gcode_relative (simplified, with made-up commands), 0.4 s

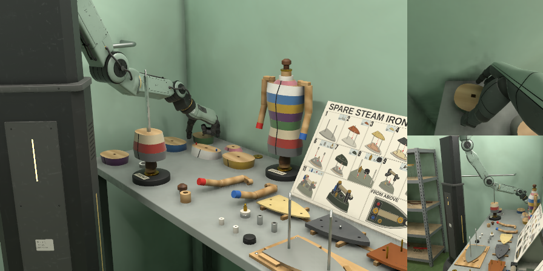R 636 -383 31, 40 8 -91, 19 -98 0, 66, tips 20 -2 149, 20 114 150, 8 53 90, -13 49 79. Base. Camera -1390 -469 598, 96 4 -27, 4 -100 -2

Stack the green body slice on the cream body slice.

G91 G1 X-0.1 Y0.7 Z-7.1 A0.0 B0.0 C0.0 S65.9
